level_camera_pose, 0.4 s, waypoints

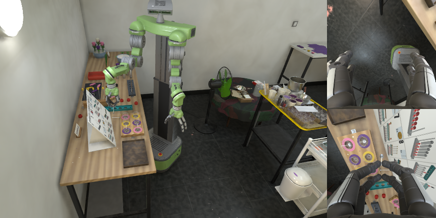R -339 895 1281, -1 100 0, -100 -1 -2, 0, tips 18 -8 147, 18 8 146, -18 7 146, -18 -7 146. L 122 979 1162, 0 100 0, -81 0 59, 126, tips 18 74 147, 18 -74 147, -18 -74 147, -18 74 147. Base. Camera 1122, 2 58 81, 100 -4 0
R415724570499600500400499498000t500500500i500500500m500500500r500500500 L530745540500600500419500559126t500500500i500500500m500500500r500500500 B500500500

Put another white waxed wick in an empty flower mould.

R434747580500600501400500497000t500501499i500497499m500499500r500501500
